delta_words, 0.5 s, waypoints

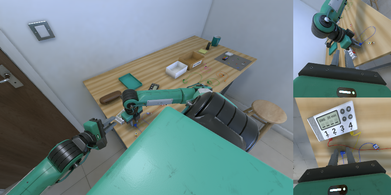R -75 619 353, 0 100 0, 69 0 72, 26. L -153 479 277, 46 39 80, 12 86 -49, 19. Camera 641, 0 75 66, 100 0 0

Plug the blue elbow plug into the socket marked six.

R down 7 tipaway 0
